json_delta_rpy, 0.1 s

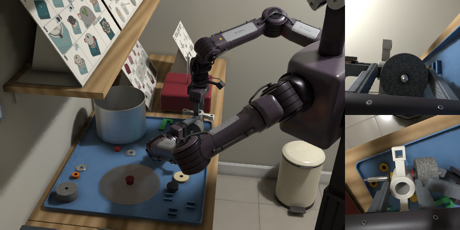R 497 94 132, 1 0 -100, -37 93 0, 41. L 475 139 85, 1 -100 0, 0 0 -100, 84. Base. Camera -435 1202 1008, 59 -61 -52, -72 -70 1

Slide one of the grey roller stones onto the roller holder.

{"right": {"grip": 0.29}, "left": {"position": {"x": -5.1, "y": 12.2, "z": 0.1}}}
